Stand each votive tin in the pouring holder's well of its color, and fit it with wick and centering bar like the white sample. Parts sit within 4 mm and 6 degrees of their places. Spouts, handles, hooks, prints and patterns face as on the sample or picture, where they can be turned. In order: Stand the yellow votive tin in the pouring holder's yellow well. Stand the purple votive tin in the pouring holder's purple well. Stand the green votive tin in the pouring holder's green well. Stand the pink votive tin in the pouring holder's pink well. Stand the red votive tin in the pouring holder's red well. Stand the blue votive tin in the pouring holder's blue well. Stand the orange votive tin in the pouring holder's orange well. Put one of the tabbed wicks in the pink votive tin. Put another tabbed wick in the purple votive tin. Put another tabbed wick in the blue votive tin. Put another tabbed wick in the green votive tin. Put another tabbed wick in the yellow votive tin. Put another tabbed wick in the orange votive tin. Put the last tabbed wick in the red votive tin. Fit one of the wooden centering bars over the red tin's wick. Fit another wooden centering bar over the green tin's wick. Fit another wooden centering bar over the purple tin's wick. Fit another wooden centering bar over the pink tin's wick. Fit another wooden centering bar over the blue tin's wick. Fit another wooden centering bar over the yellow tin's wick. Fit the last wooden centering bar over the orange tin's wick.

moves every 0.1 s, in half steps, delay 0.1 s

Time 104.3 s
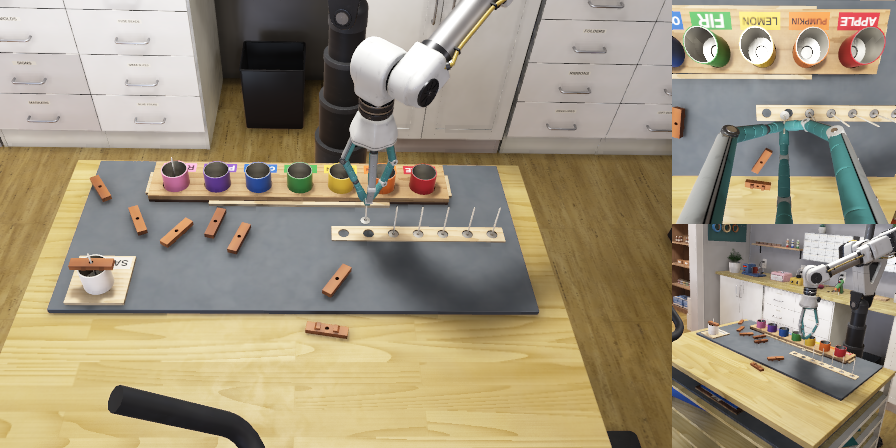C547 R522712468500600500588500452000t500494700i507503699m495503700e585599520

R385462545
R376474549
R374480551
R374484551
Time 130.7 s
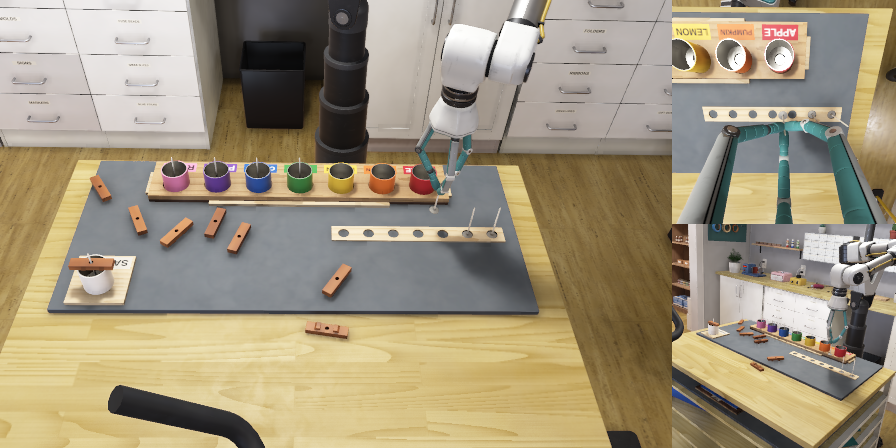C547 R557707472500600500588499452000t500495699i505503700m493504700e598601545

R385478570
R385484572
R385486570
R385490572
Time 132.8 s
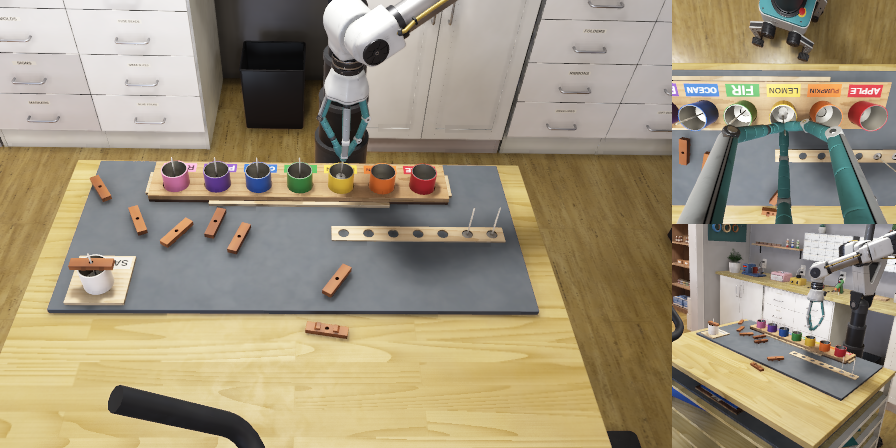C547 R512713498500600500588500452000t500495699i505503700m493504700e588601525

R499526504
R497516503
R497508503
hold
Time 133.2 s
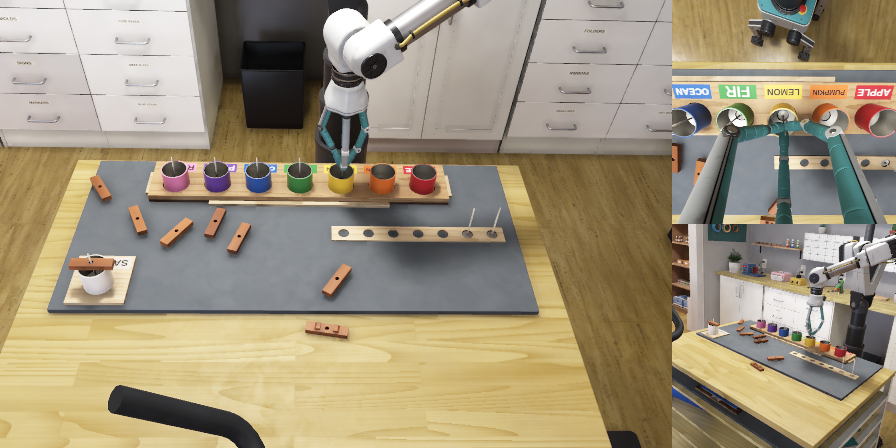C547 R512719498500600500588500452000t500495699i505503700m493504700e588604523

Rm502499499
R500498502t500501500i499499500m501499500
Rt500499500i501500500m499500500
Ri501501500m499501500
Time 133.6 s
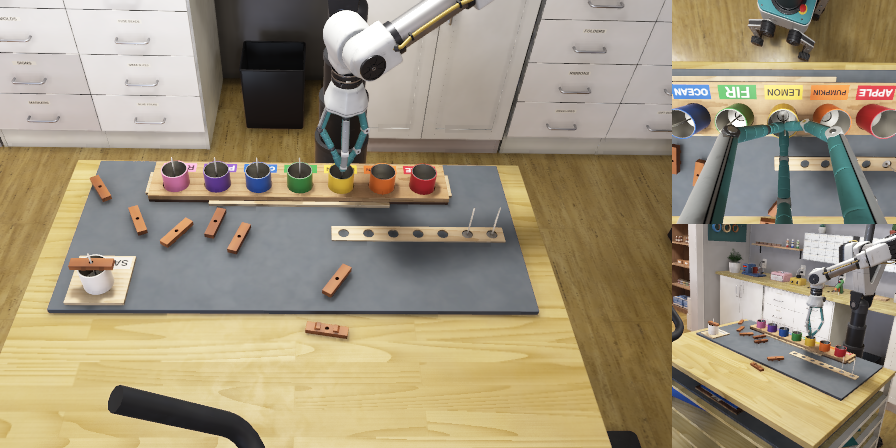C547 R512719498500600500588500452000t500495699i505503700m493504700e588605523

Rt500498500i502501500m498501500
Rt500497500i502501500m498501500
Rt500494500i504502500m496502500
Rt500492500i507504500m495503500
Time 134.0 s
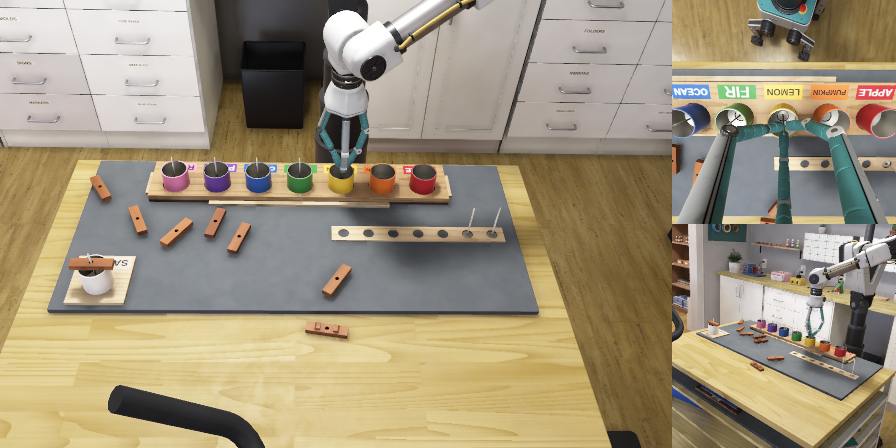C547 R512719498500600500588500452005t500492700i508505700m491505700e588605523

Ri505503499
hold
hold
Rm500500499
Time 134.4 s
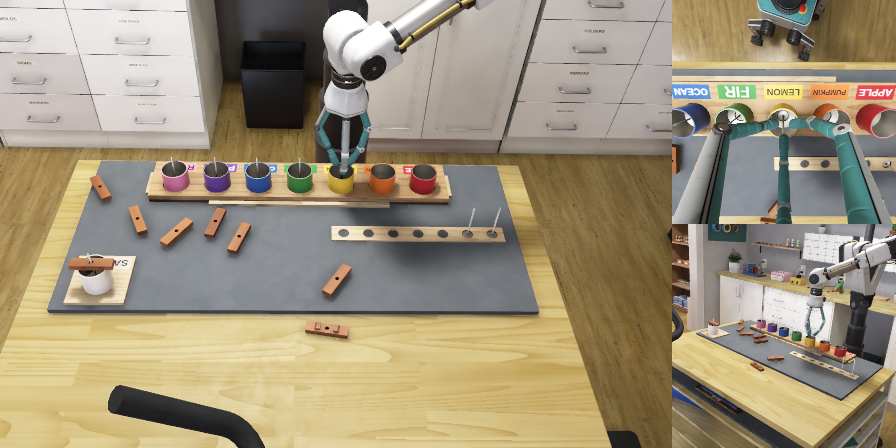C547 R513719498500600500588500452018t500484700i514508699m486508700e588605523

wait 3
R499482504
R500462502
R506442500
R518430494
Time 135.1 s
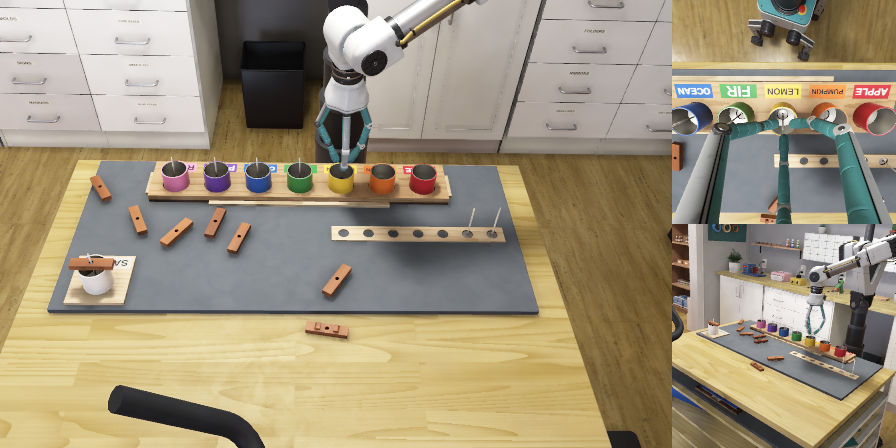C547 R513716498500600500588500452019t500484700i514508699m486508699e588603524

R549434479
R579446464t500501500i499499500m501500500
R605466452t500502499i498498499m502499499
R616486449t500501500i500499500m501500500
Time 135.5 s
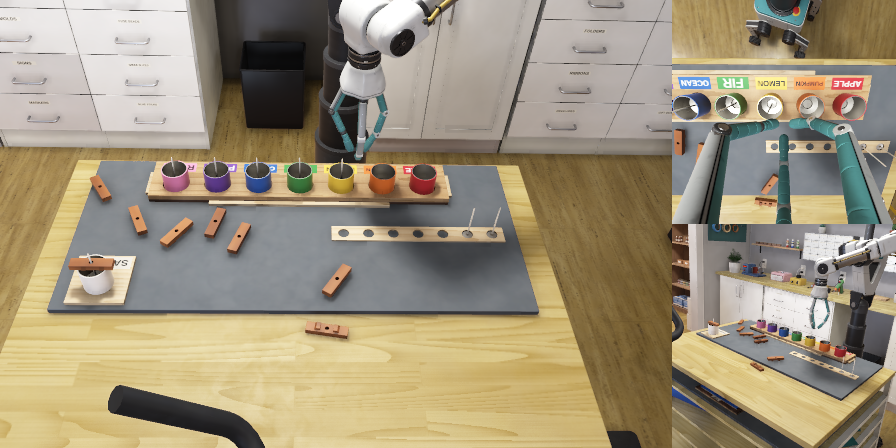C547 R522706493500600500588500452017t500485700i513508699m486508699e592597533

R621500446
R619506445m500500501
R619508443
R621510446
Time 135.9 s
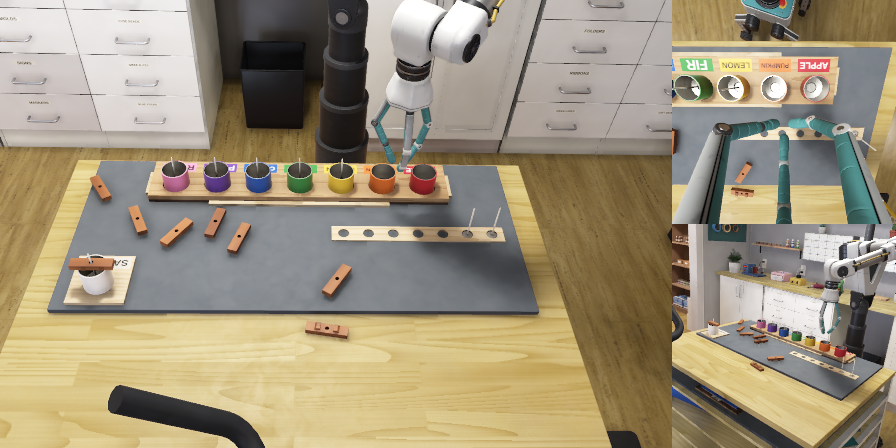C547 R542706484500600500588501452016t500485700i513507699m487508700e597599546

R621510446498500500500
R619512445
R612516450
R602522454
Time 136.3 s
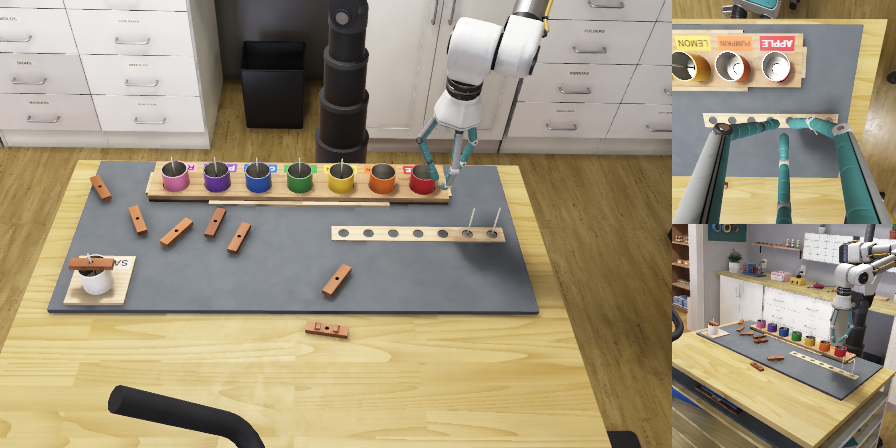C547 R563708474499600500588501452016t500485700i513507699m487508700e600604551

R579528466
R551528478
R525522490
hold
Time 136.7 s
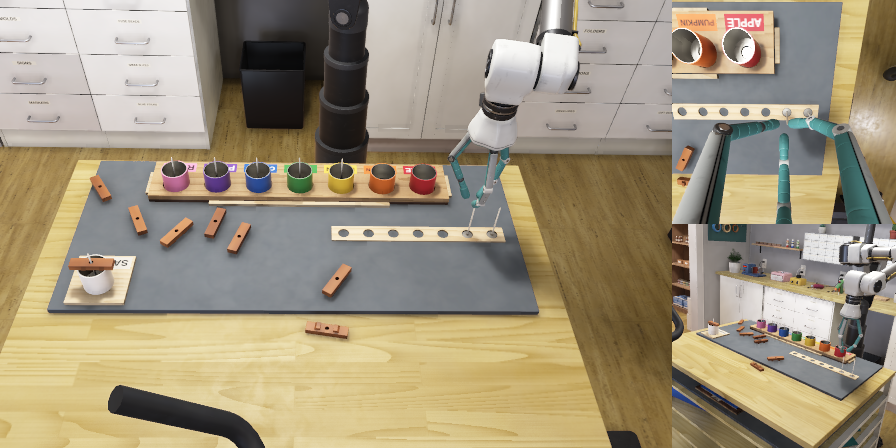C547 R577713468499600500588501452016t500486700i513507699m487508700e601610550

hold
hold
hold
R499502504
R500518502
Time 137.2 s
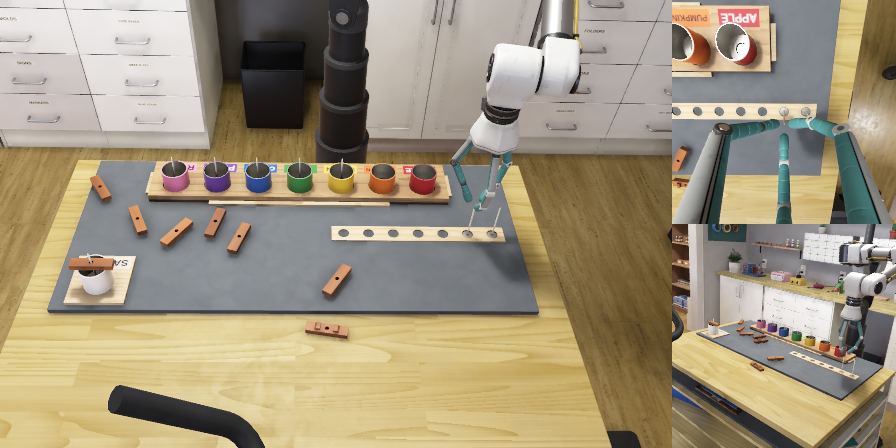C547 R577714467500600500588500452016t500486700i513507699m487508700e601611550

R500534502
R498544501
R498538501t500505500i497499500m504497500
R498524501i496498500m505497500
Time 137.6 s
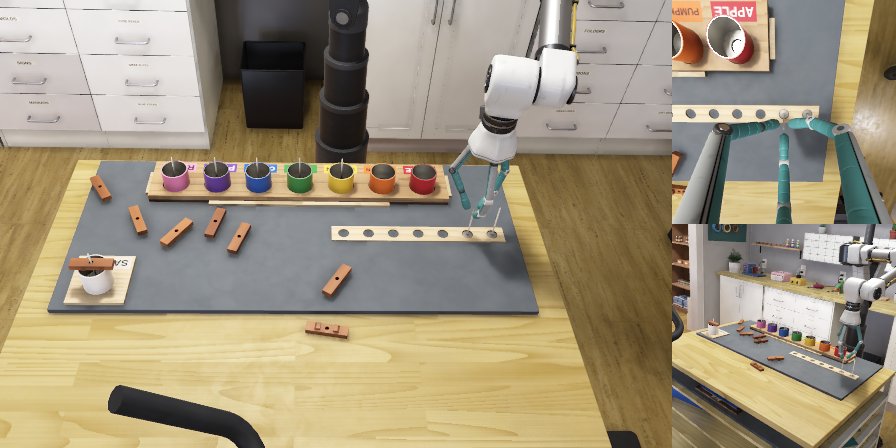C547 R577720467500600500588500452016t500486700i513507699m487507700e601614549

Rt500505500m505497500
R499500504t500505500i496498500m505497500
Rt500505500i496498500m505497500
Rt500505500m505497500
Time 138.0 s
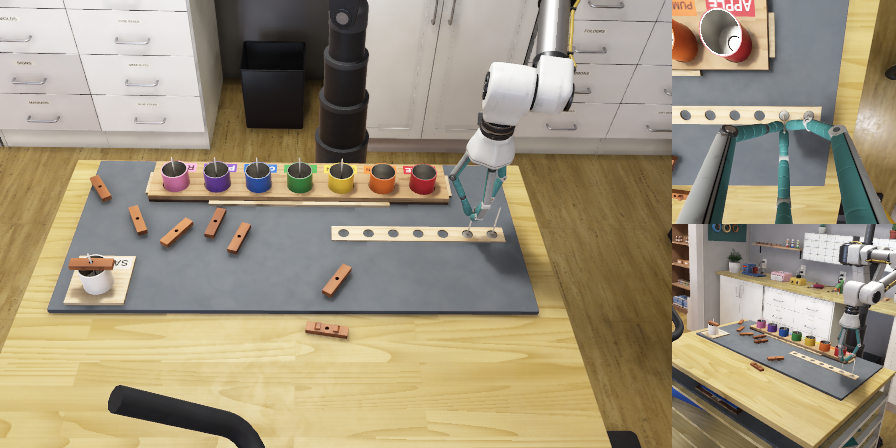C547 R577722467500600500588500452002t500493700i508504699m494503700e601617549

Rt500501500i499500500m502499499
R500494502t500502499i498499499m503498498
R500484502
R499466504
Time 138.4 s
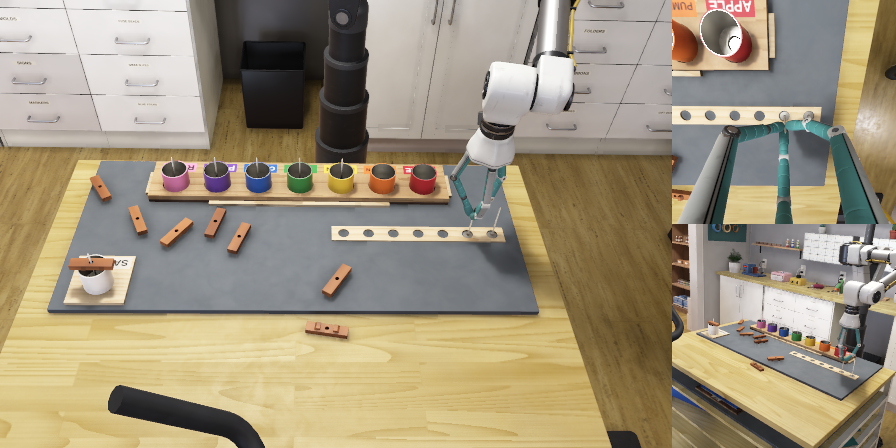C547 R577722467500600500588500452000t500495700i508505700m495502700e601617549

R492444508
R477420517
R457412532
R431420553
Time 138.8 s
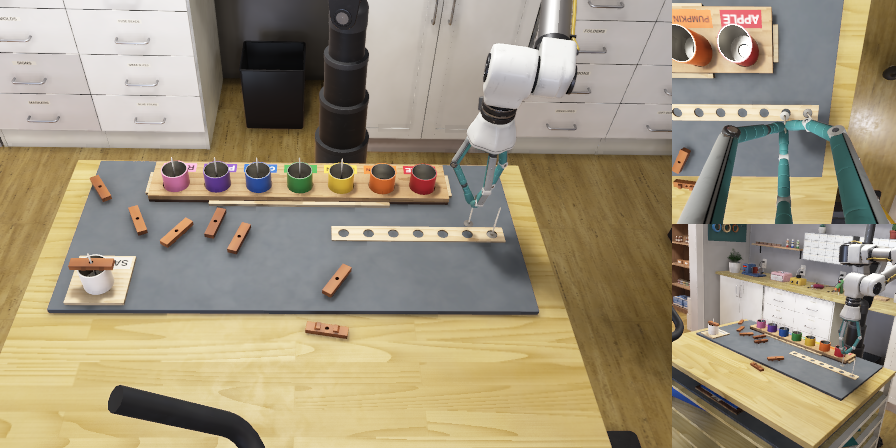C547 R576713469500600499588500452000t500495700i508505700m495502700e601612551

R408438570
R394458578
R388472583502500500500
R386484585
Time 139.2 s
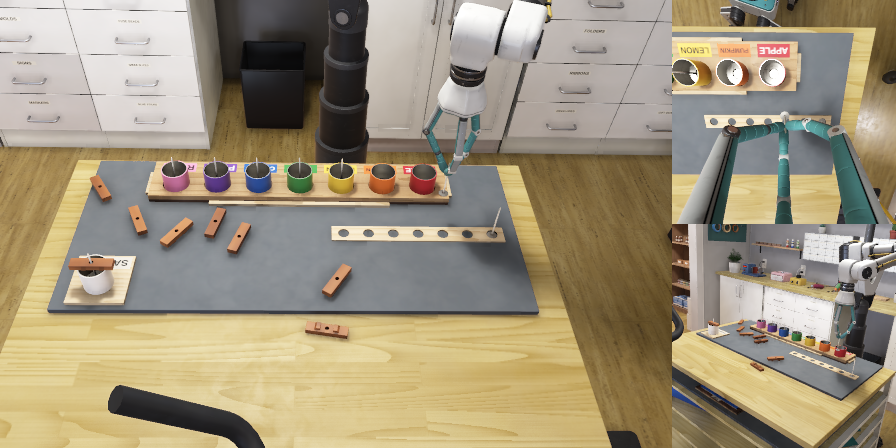C547 R560703480500600499588499452000t500495700i508505700m495502700e601604556

R388490583
R391498580
R406508569
R432518551
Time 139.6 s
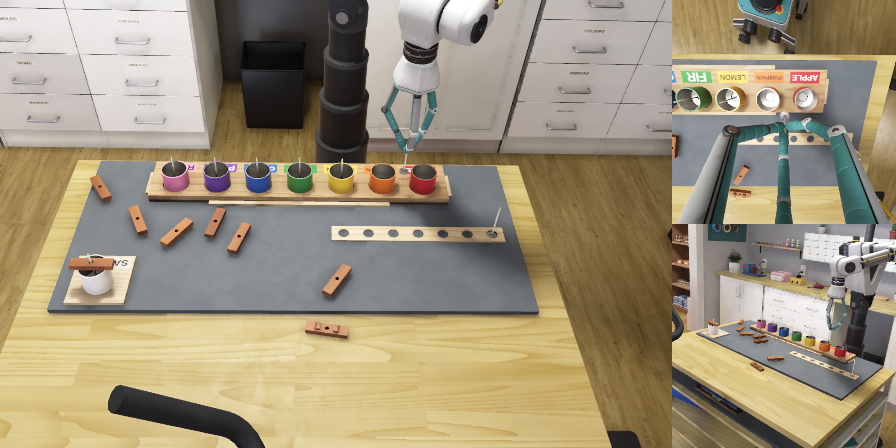C547 R541702493500600499588499452000t500495700i508505700m495502700e601601556

R459520533
R479514517
hold
hold
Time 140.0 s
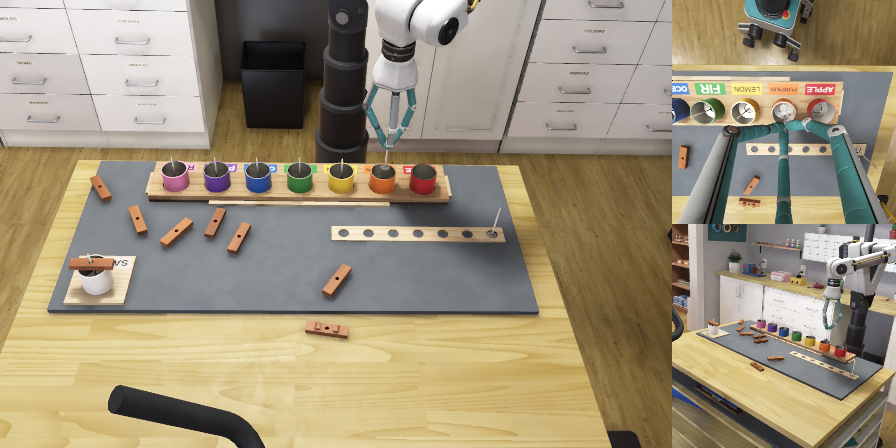C547 R534705498500600500588500452000t500495700i508505700m495502700e600603552

hold
hold
R499510504
R497526503
R497540503
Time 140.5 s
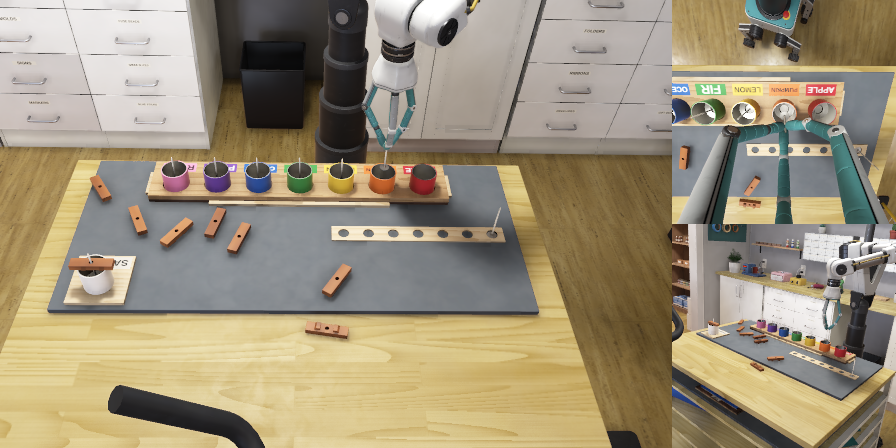C547 R534705499500600500588500452000t500495700i508505700m495502700e600603552

R497548503
R497548503
R497546505
R497536503
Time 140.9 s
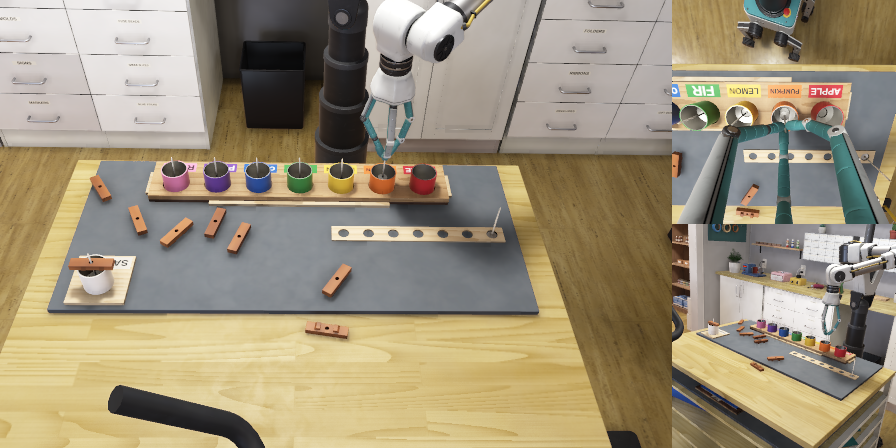C547 R534713499500600500588500452000t500495700i508505700m495502700e601608550

R498526501
R498516501
hold
R499502504
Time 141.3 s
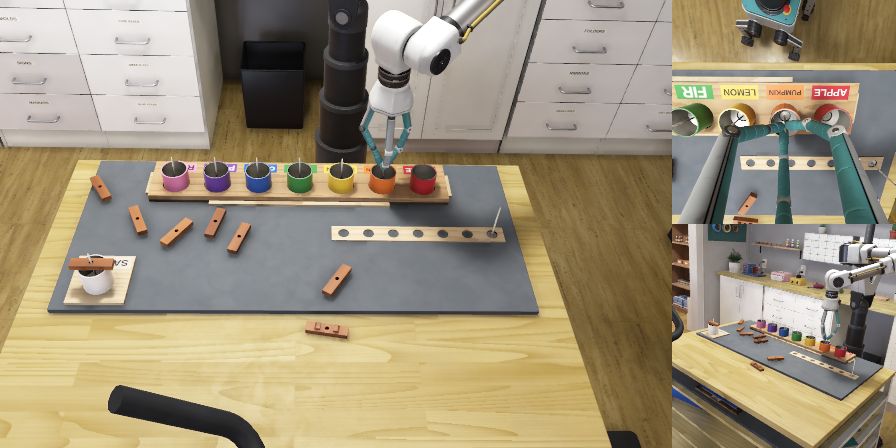C547 R534719499500600500588500452000t500495700i508505700m495502700e601612549

Rm502499499
Rt500501500i499499500m501500500
Rt500499500i501500500m499500500
Ri501501500m499500500
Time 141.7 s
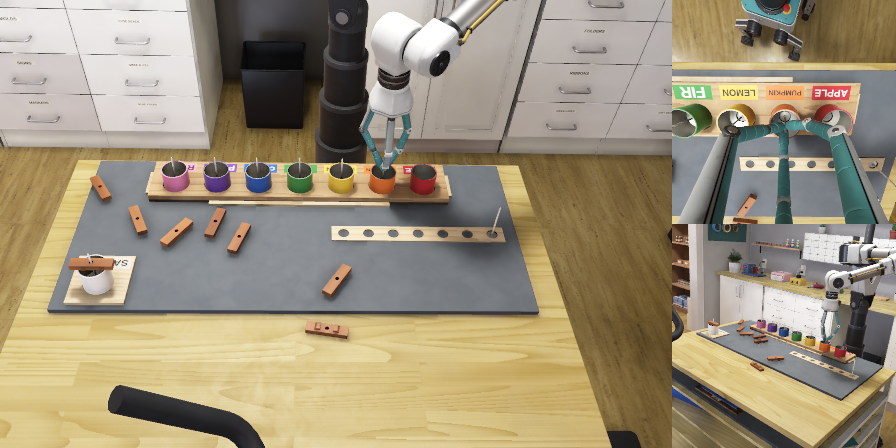C547 R534719499500600500588500452000t500495700i508505700m495503700e601613549

Rt500498500i502501500m498501500
Rt500497500i502501500m498501500
Rt500493500i505503500m495503500
Rt500492500i506504500m493504500
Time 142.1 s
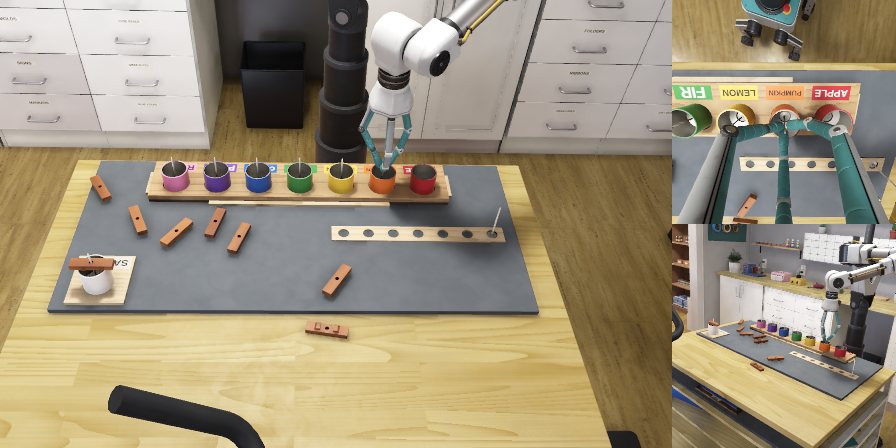C547 R534719499500600500588500452005t500492700i510506700m493503700e601613549

Ri504502500m494504500
Ri501500500
Ri499499500
hold
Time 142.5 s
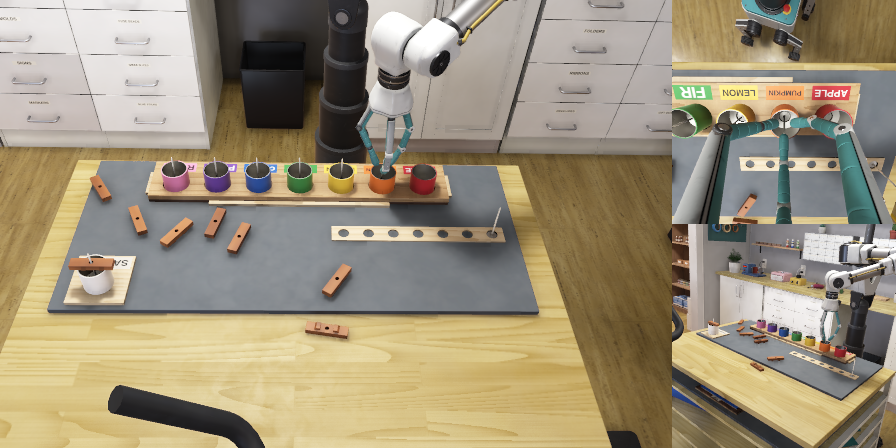C547 R534719499500600500588500452019t500484700i514508700m486508700e601613549

hold
R500490502
R500472502
R504454499
R521446489
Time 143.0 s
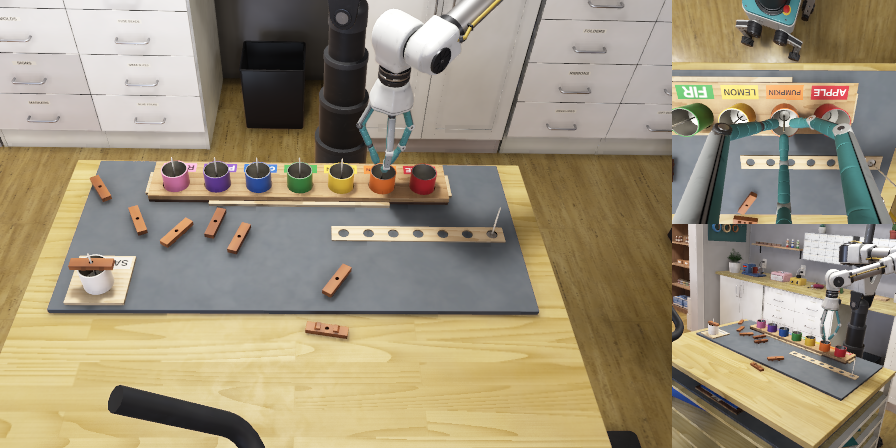C547 R534717499500600500588500452019t500484700i514508700m486508700e601612549

R547448477t500501500i499500500m501499500
R579460458
R600474447
R613486438
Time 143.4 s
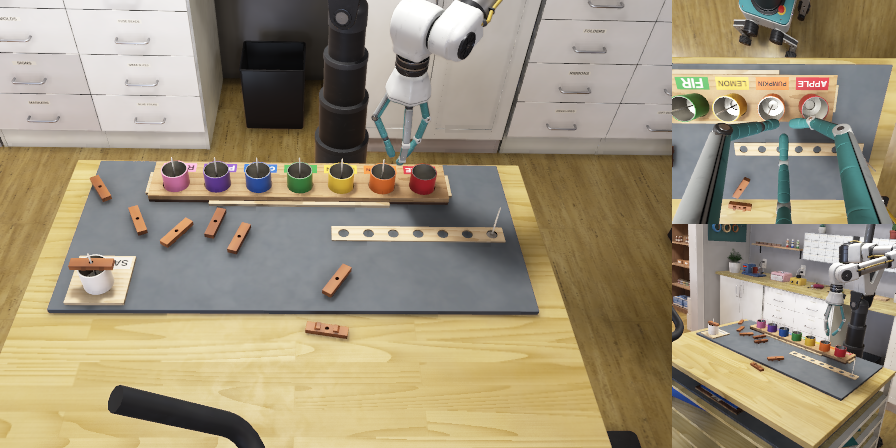C547 R543709494500600500588500452017t500485700i513508700m487507700e601607554

R617494437
R619498437
R619500437
R617502437
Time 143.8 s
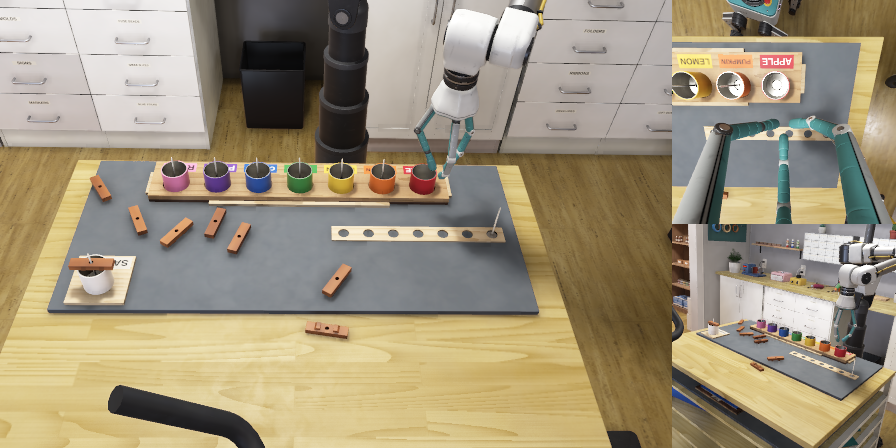C547 R563708482499600501588501452017t500485700i513508700m487507700e603609559

R615504438499500498500
R607510442
R591518451
R565524465
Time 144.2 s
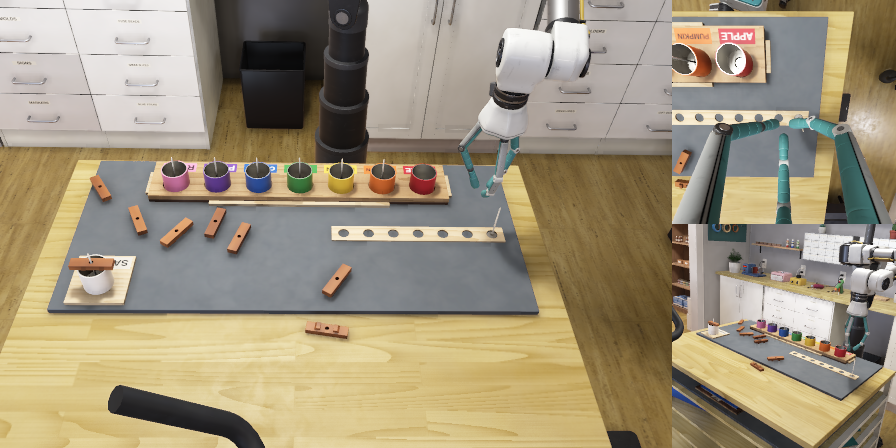C547 R583710472499600501588501452017t500485700i513508700m487507700e603613557

R538524481
hold
hold
R500498502
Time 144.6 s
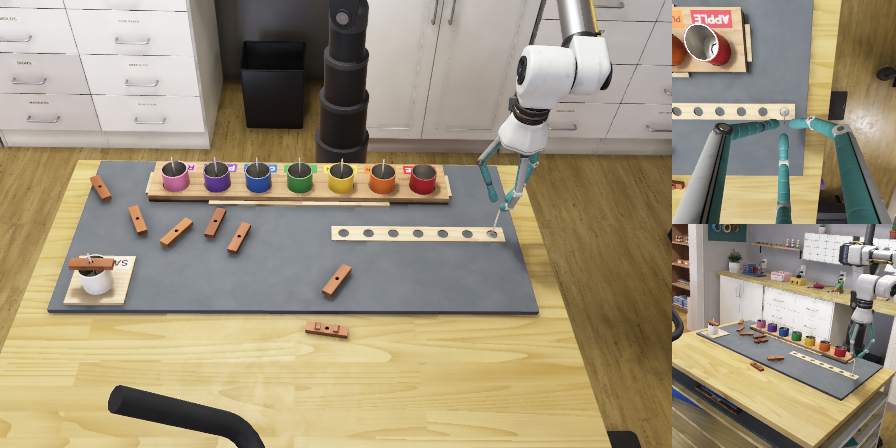C547 R590714468500600500588500452017t500485700i513508700m487507700e602617554

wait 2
R500504502
R499520504
R499536504
R500544502
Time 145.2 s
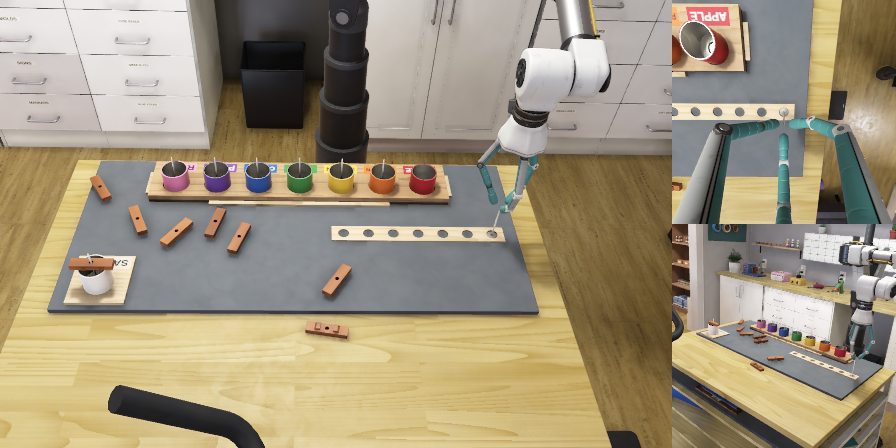C547 R590716468500600500588500452017t500485700i513508700m487507700e602618554

R500538502t500505500i496497500m505498500
Rt500506500
R497508503t500506500i495497500m505497500
Rt500506500i495497500m505497500
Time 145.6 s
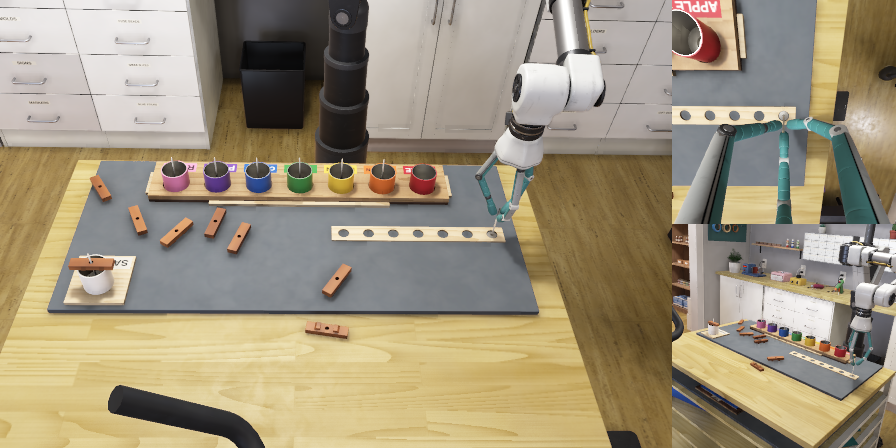C547 R590722468500600500588500452007t500491700i510505700m491505700e602622553

Rt500506500i495497500m505497500
Ri495497500m505497500
Rt500503498i497498498m504498498
hold
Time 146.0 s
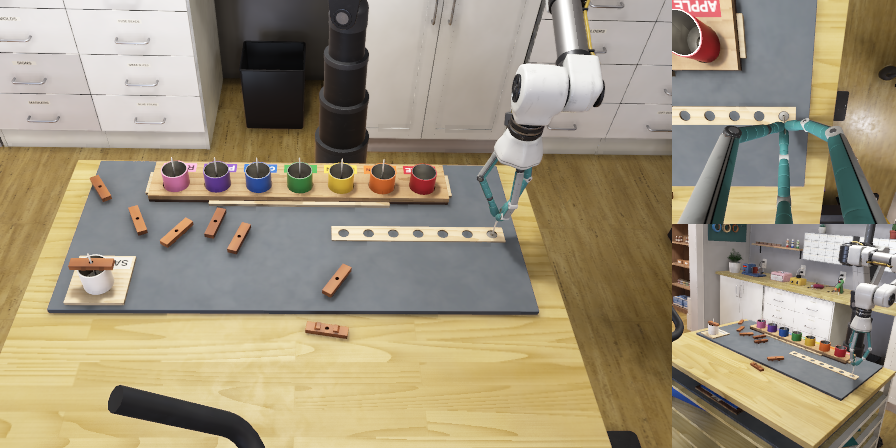C547 R590722468500600500588500452000t500495700i507504701m494503701e602622553

R500496502
R500494502
R500486502
R498468501
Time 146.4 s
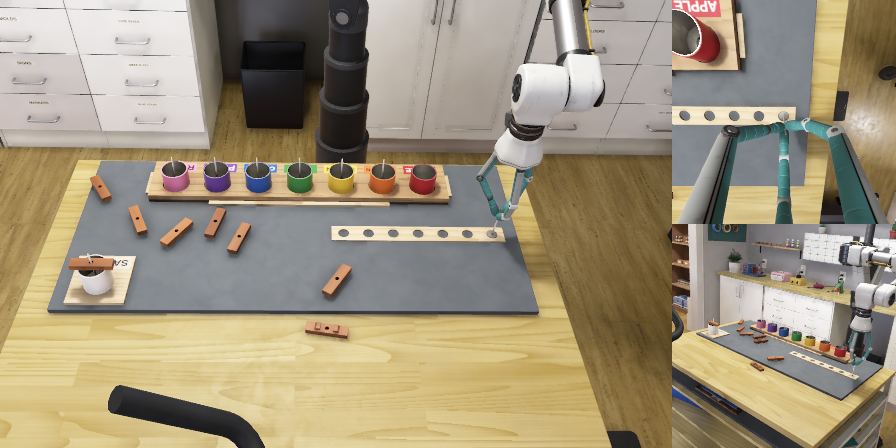C547 R590722468500600500588500452000t500495699i507504699m495503700e602622553

R494448507
R486426515
R472416530
R450418549
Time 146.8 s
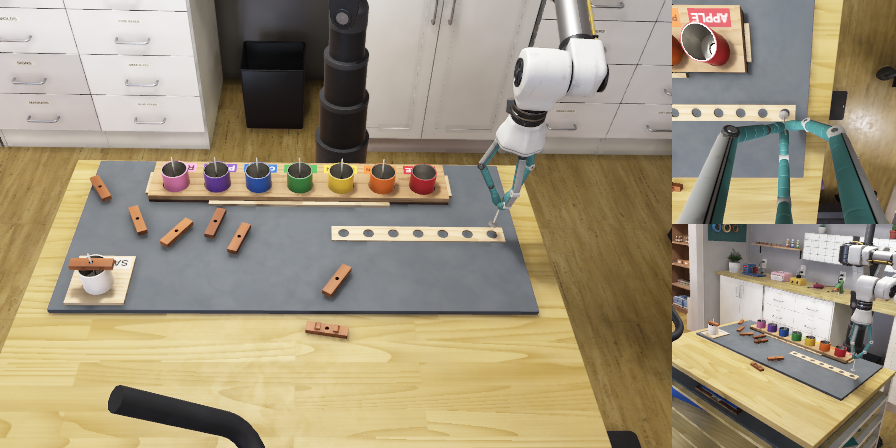C547 R589713469500600500588500452000t500495699i507504699m495503700e602618555

R430430567
R414450579
R408468588
R405482592
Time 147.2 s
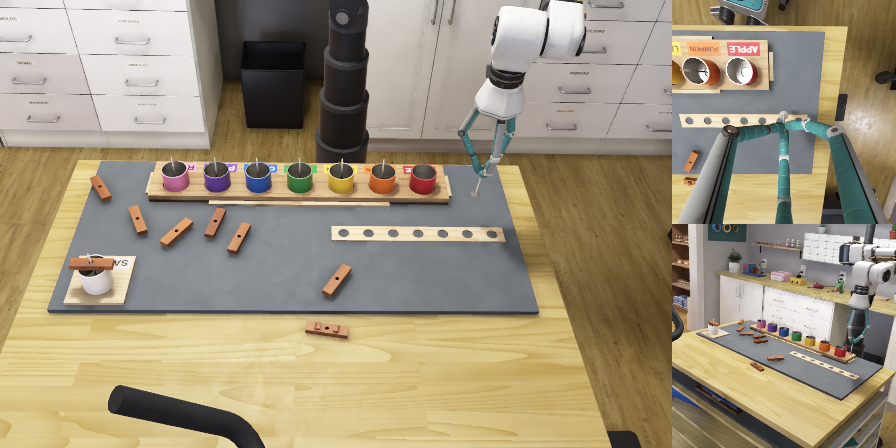C547 R577703479501600499588499452000t500495699i507504699m495503700e603611563

R407492590
R413500583
R425510570
R446518550
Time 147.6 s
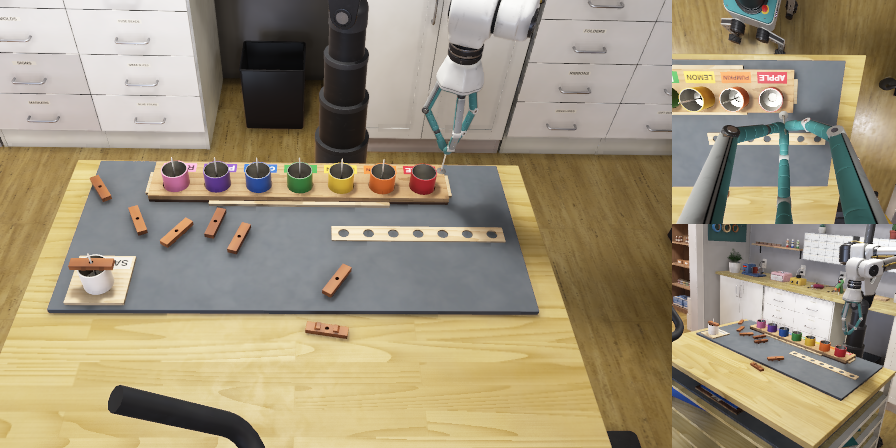C547 R562702494501600499588499452000t500495699i507504699m495503700e604609571

R467520531
R483514516
hold
hold
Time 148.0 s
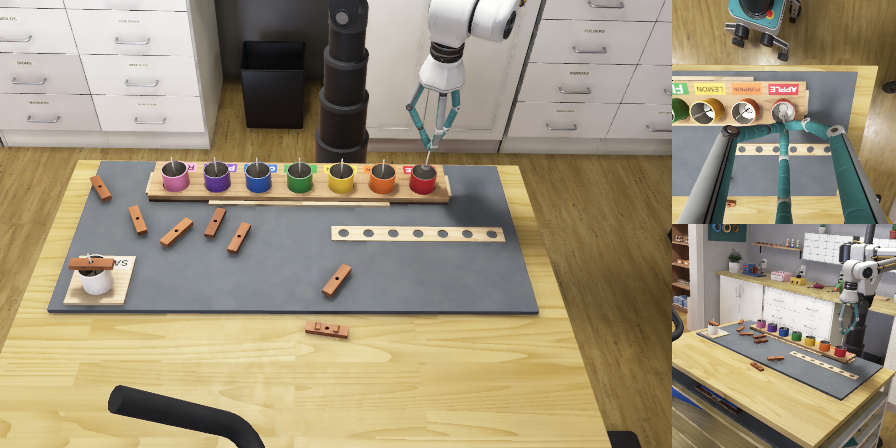C547 R557705499500600500588500452000t500495699i507504699m495503700e604611572

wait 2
R500498502
R500510502
R500524502
R500540502
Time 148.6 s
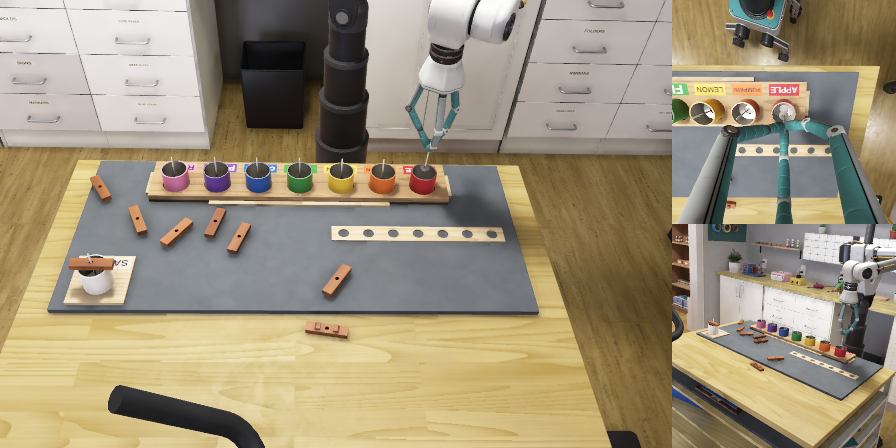C547 R556706499500600500588500452000t500495699i507504699m495503700e604611572

R500548500
R500548502
R500544502
R499534504
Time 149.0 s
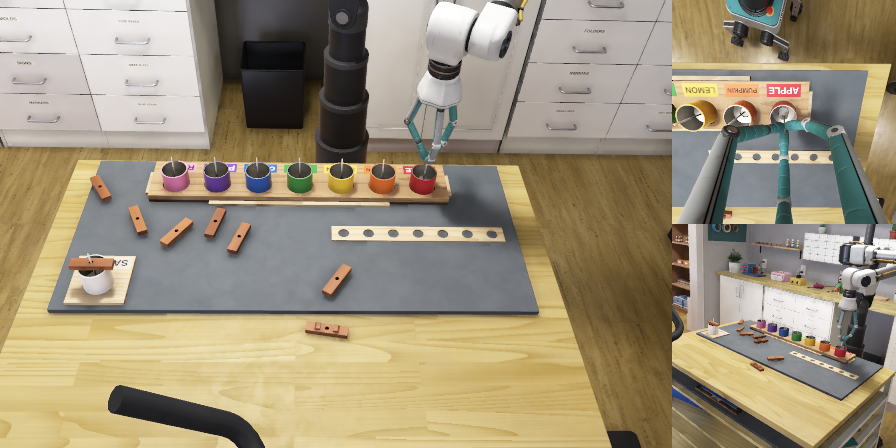C547 R557714499500600500588500452000t500495699i507504699m495503700e604616571

R497526503
R498514501
R500508502
hold
